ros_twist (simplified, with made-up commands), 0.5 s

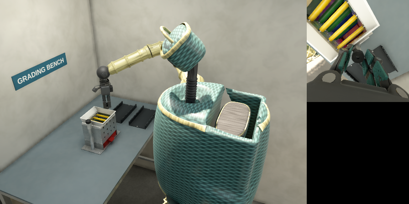R 726 -323 229, 0 0 -100, 62 -78 0, 37. Base. Camera -201 869 1084, 38 -78 -50, -90 -43 -1

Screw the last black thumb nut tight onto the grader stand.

twist: {linear: {x: 0.002, y: -0.001, z: 0.000}, angular: {x: -0.01, y: 0.00, z: 1.94}}
gripper: {position: 0.037}
cmd_vel: {linear: {x: 0.000, y: 0.000}, angular: {z: 0.000}}
